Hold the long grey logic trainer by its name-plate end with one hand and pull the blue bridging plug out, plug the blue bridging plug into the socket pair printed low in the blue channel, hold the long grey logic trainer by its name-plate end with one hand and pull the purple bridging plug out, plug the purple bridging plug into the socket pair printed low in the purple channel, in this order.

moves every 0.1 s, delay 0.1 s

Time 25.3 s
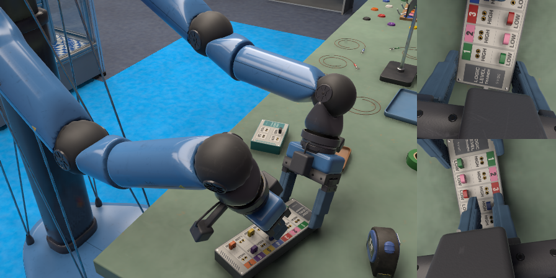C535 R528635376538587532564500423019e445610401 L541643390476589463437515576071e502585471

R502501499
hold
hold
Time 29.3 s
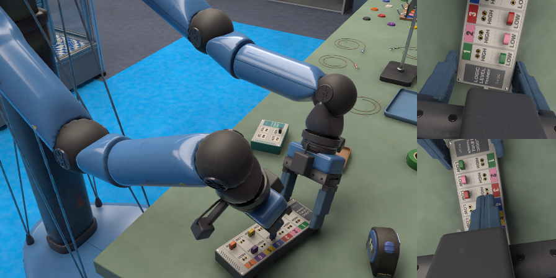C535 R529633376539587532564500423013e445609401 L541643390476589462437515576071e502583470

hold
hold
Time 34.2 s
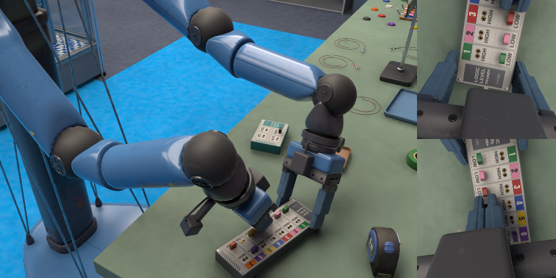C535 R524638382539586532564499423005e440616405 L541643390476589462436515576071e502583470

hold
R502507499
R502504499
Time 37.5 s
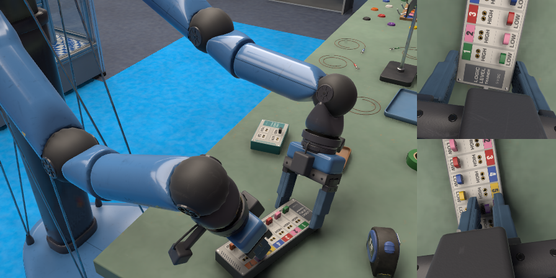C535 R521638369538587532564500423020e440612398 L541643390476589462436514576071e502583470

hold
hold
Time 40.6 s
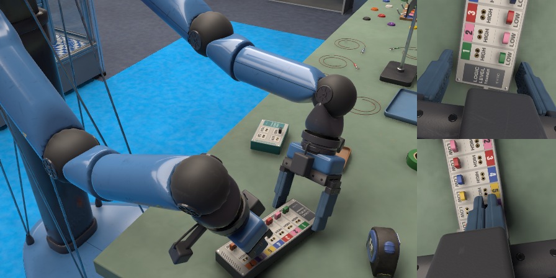C535 R521638369538587532564500423005e440612398 L541643390476590463436514576084e502585471

L500499500500500499500
L500500500505499494500
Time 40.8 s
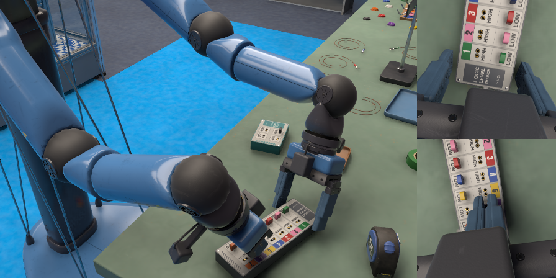C535 R521638369538587532564500423005e440612398 L541643390476590463437515576084e502586471

L500502500510498489500
L500502499512498486500
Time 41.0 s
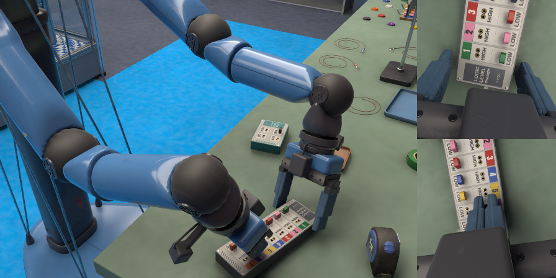C535 R521638369538587532564500423005e440612398 L541643390482593467437514576084e501586470

L500502500513497486500
L500502500513497486500
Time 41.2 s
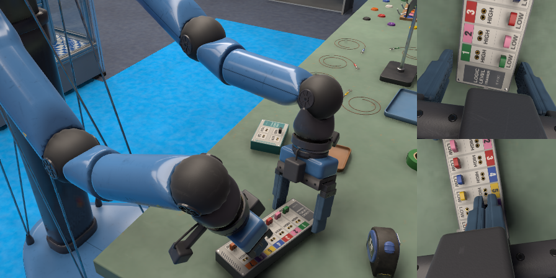C535 R521638369538587532564500423005e440612398 L541644390493597476437514576084e497586468

L500502500511498486500
L500501499507499491500
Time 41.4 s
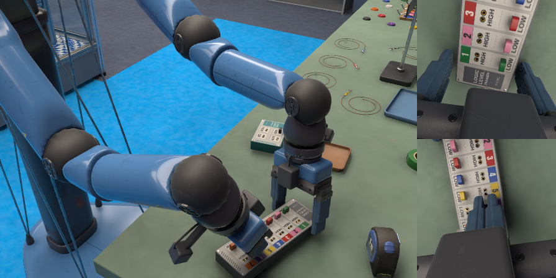C535 R521638369538587532564500423005e440612398 L541644390506599487437514576084e493585463

hold
hold
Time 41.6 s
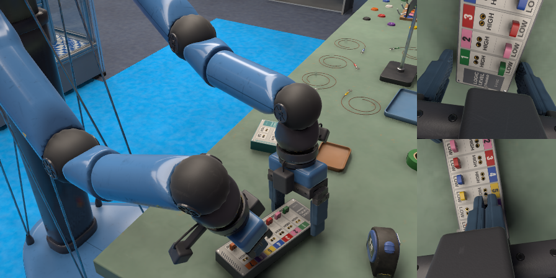C535 R521638369538587532564500423005e440612398 L541644390509599490437514576084e492583462

L500501501500500500460
L500500500500500500460
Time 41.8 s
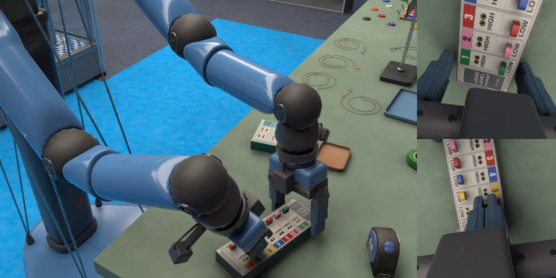C535 R521638369538587532564500423005e440612398 L541644390509599490437514576084e492584462

L500500500500500500460
hold
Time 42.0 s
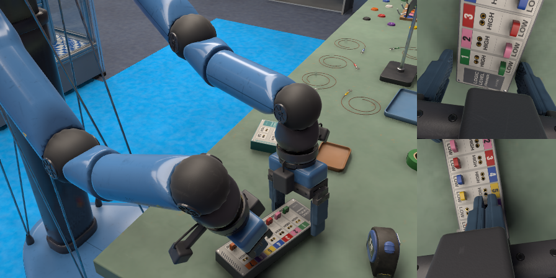C535 R521638369538587532564500423005e440612398 L541644390509599490437514576074e492583462

L500500500500500500460
L500500500500500500490
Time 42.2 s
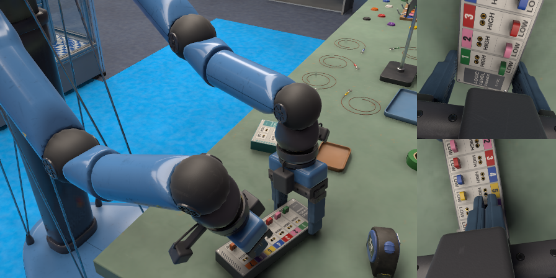C535 R521638369538587532564500423005e440612398 L541644390509599490437514576071e492583462

L500501500500500500490
L500505501500500500490
R501501500 L499509501
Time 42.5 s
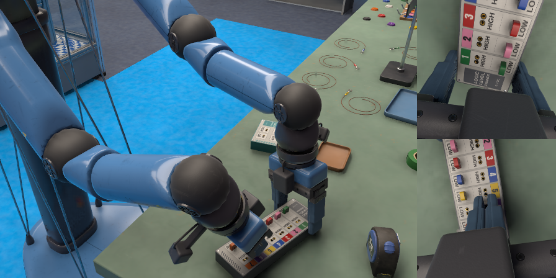C535 R521638369539587532564500423005e440612398 L541644390509599489437514576071e492583462

L499513501501500500500
R501502499 L499516501501500499500
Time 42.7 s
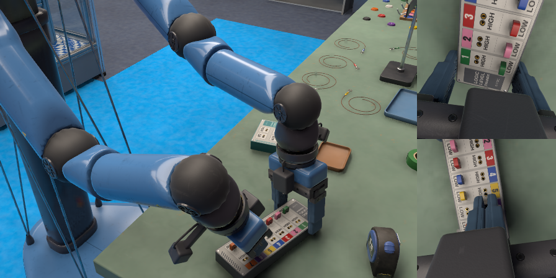C535 R521638369539587532564500423005e440612398 L541644390509599489437514576071e492583462

L499517501
hold
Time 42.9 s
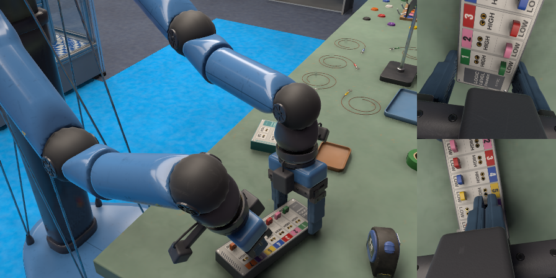C535 R521638369539587531564499423005e440612398 L541644390509599490437514576071e492581462

hold
hold
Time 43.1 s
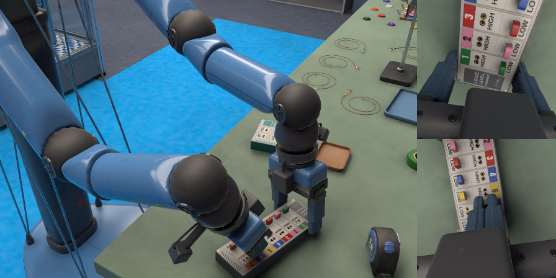C535 R521638369539587531564499423005e440612398 L541644390509599490437514576071e492581462

hold
R502500499
R502498499
R501495499
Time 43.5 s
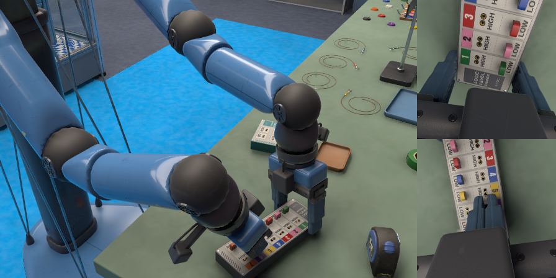C535 R521638369538587532564500423005e440612398 L541644390509599490437514576071e492582462

R501493499
R502492499
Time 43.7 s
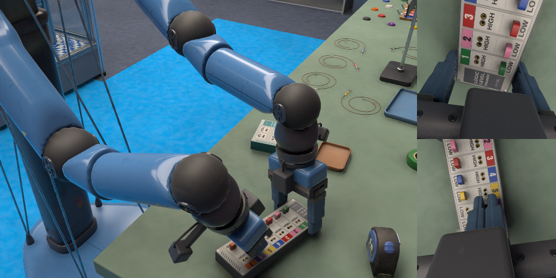C535 R521637369539587531564500423005e440612398 L541644390509599490437514576071e492582462

R502494499
hold
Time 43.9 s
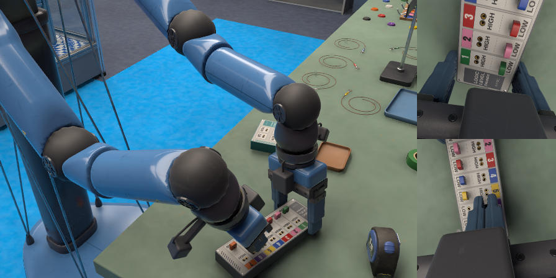C535 R521635369539587532564500423005e441611398 L541644390509599490437514576071e492581462

hold
hold
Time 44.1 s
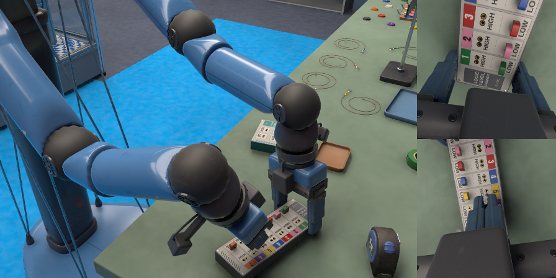C535 R521634369538587532564500423005e441611398 L541644390509599490437514576071e492581462

hold
hold
R502502498
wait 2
R501502498
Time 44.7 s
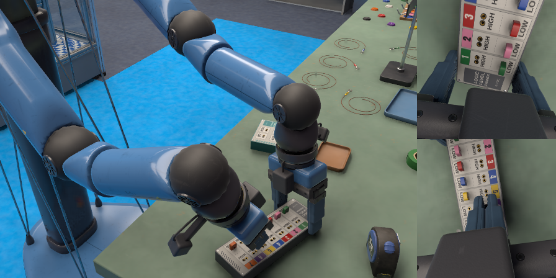C535 R521634369539587532564500423005e441611398 L541644390509599490437514576071e492582462

hold
R501502499
R498502503
R495502507
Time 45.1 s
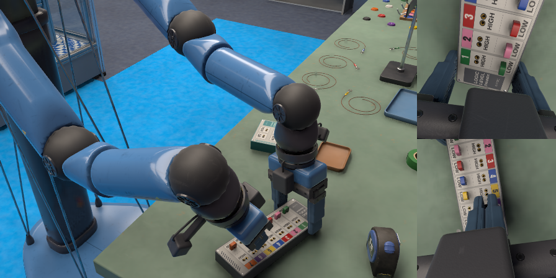C535 R520634369539587532564500423005e440612398 L541644390509599490437514576071e492582462

R493503509
R492504510
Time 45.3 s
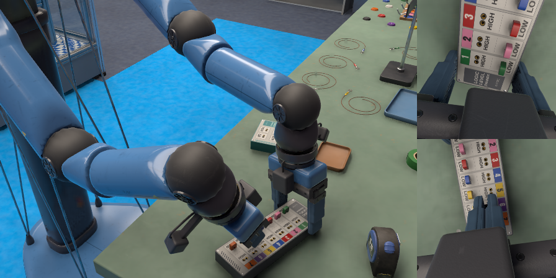C535 R519634371539587531564499423005e439614400 L541644390509599490437514576071e492582462

R494505507
R498506503
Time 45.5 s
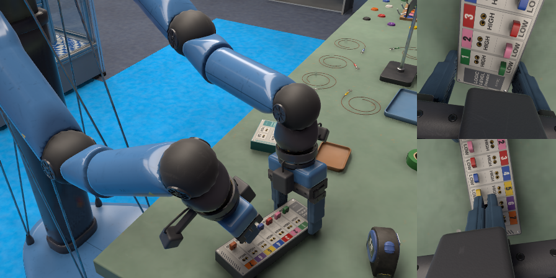C535 R517635374539587531564499423005e437617401 L541644390509599490437514576071e492581462

R500507500
R501507499
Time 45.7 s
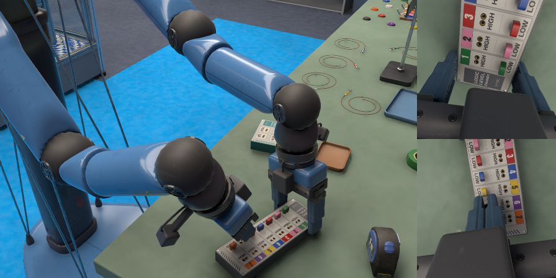C535 R516636374539587532564500423005e437617402 L541644390509599490437514576071e492582462

R501507498
R502508498
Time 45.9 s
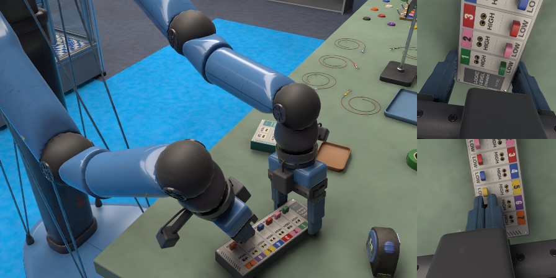C535 R516637375538587532564500423005e437617402 L541644390509599490437514576071e492581462

R502510498
R502511498
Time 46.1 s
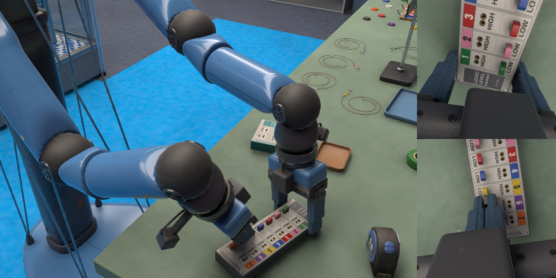C535 R516637375539586532564500423005e437618402 L541644390510599490437514576071e492581462

R501512498
R501512498
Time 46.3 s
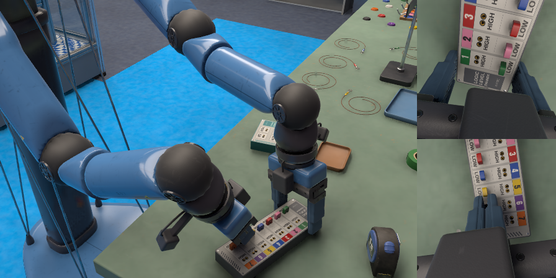C535 R516638375539586532564500423005e436618402 L541644390510599490437514576071e492581462

hold
R502507498
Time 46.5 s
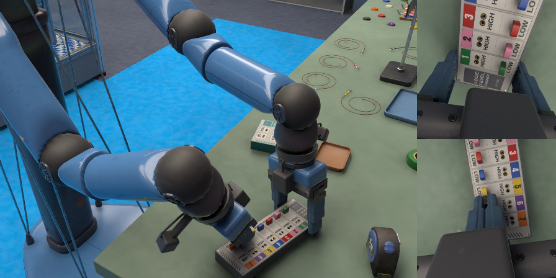C535 R516639375539586532564499423005e436618402 L541644390510599490437514576071e492581462

R502504498
R502502498
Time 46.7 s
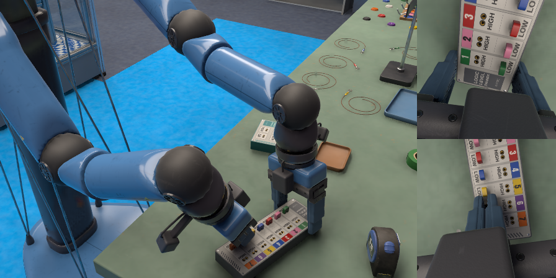C535 R516639375539586532564500423005e436618402 L541644390510599490437514576071e492581462

R502501498
hold
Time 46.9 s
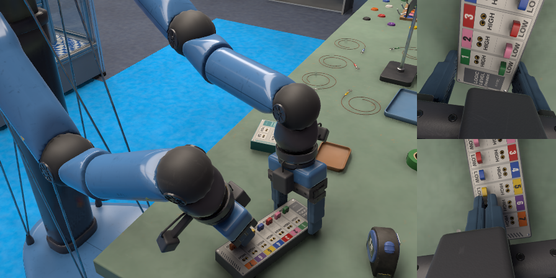C535 R516639375538587532564500423005e436618402 L541644390510599490437514576071e492582462

hold
R502501498500500500515 L500509501
L500502501500500501523
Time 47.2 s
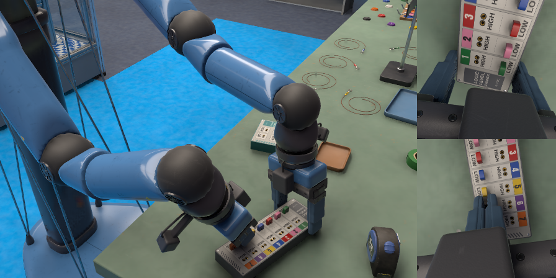C535 R516639375538587532564500423005e436618402 L541644390510599490437514576071e492582462

L500501500
R501501499
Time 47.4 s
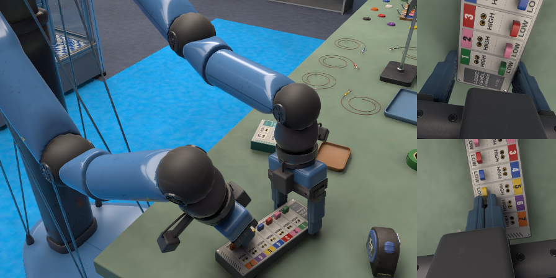C535 R516639374538587532564501423005e437618402 L541644390509599490436513576073e492583462

hold
hold
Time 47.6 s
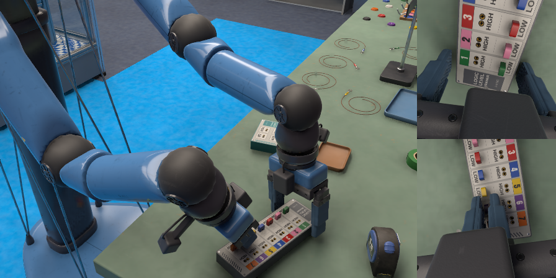C535 R516639374538587532564500423020e436618402 L542645390509599490437513576094e492583462

hold
R499499500 L500497501
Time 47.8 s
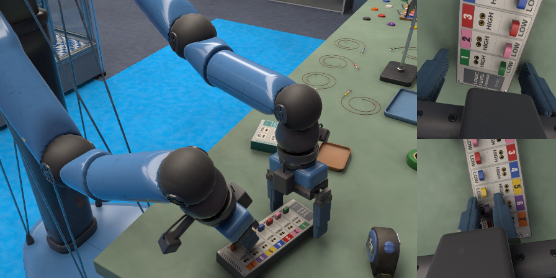C535 R516639374538587532564500423020e436618402 L542645390509599490437513576094e492583462

R499490499498500498500 L501488501
R498479498497500495515 L502477502
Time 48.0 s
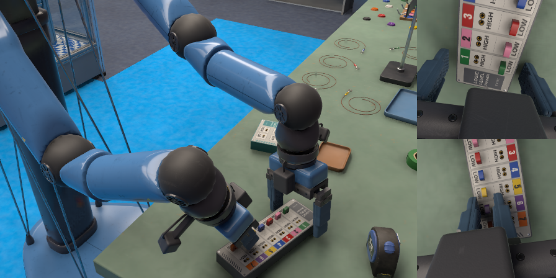C535 R516638374539587532564500423020e436618402 L542643390509599490437513576094e492583462

R495470495496500493500 L506467506
R490465492495500491535 L510461510
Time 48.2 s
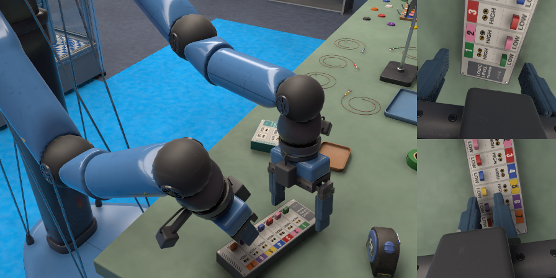C535 R516632373543586529564494423020e436618402 L542637390509599490437513576094e493583463

R485464489494500490500 L514460513
R482469486494500491500 L516463514
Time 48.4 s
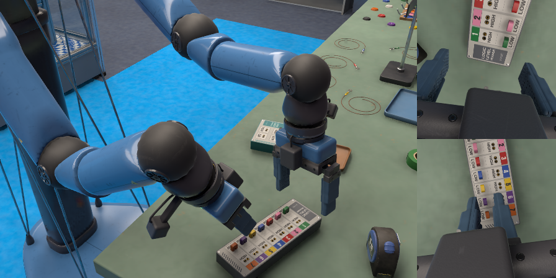C535 R513624371549583525563486424028e433619400 L545628393509599490437514576094e495582464

R484478488496499493500 L515472512
R488486491497500496500 L511482509
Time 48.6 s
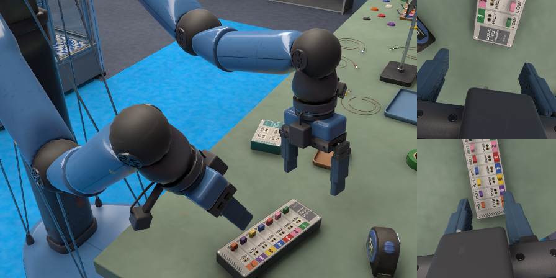C535 R509618368555581521562479424055e431619399 L549620396509599489437514576094e497579465

R494493495498500498500 L506492505
L502497501
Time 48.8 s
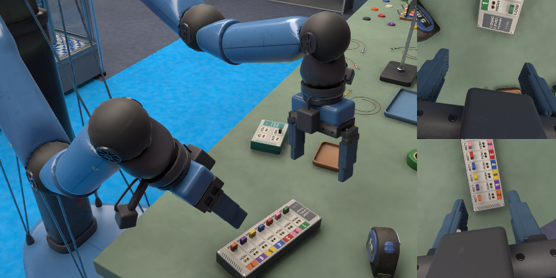C535 R507615366557580520561475425055e430619398 L551617398509599490437514576094e498578465

hold
hold
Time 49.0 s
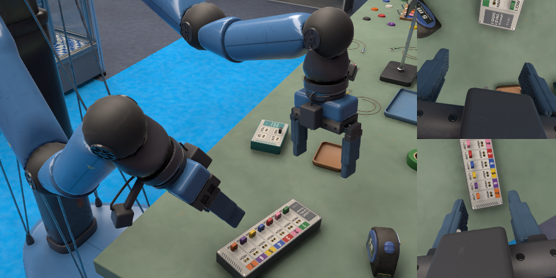C535 R507615366557580520561475425055e430619398 L551617398509599490437513576094e498578465

hold
hold
R499499501
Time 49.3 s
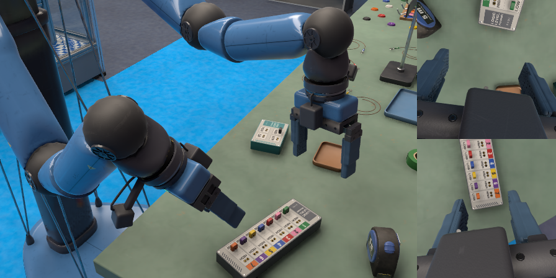C535 R507615366557580520561475425055e431619398 L551617398509599490437513576094e498578465

R498498502
hold
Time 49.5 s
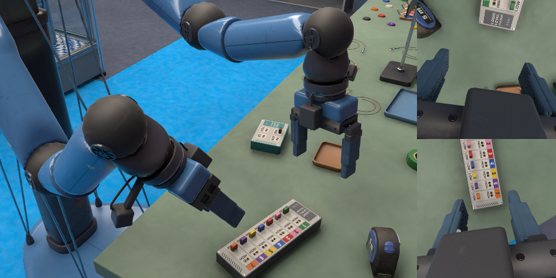C535 R506615366557580520561475425055e430620398 L551617398509599490437513576094e498578465

hold
hold
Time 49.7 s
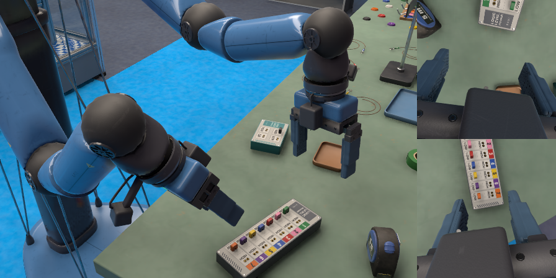C535 R506615367557580520561475425055e430620398 L551617398509599490437513576094e498578465

hold
hold
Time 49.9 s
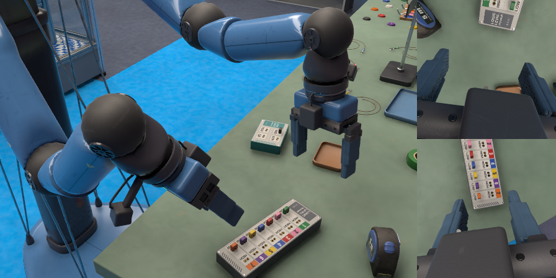C535 R506615367557580520561475425055e430620398 L551617398509599490437513576094e498578465

hold
hold
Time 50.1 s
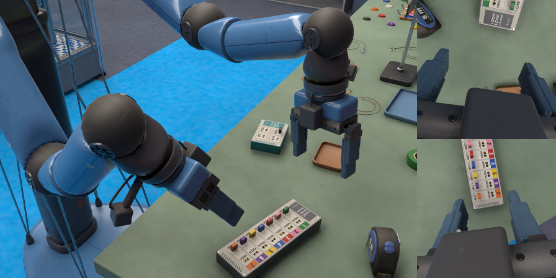C535 R506615367557580520561475425055e430620398 L551617398509599490437513576094e498578465

hold
hold
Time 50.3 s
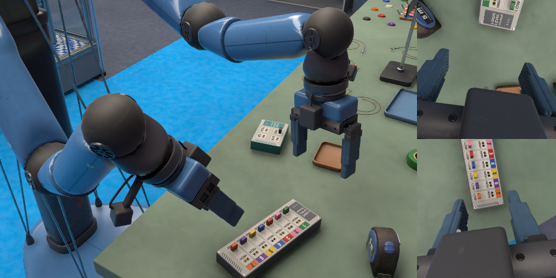C535 R506615367557580520561475425055e430620398 L551617398509599490437513576094e498578465

done
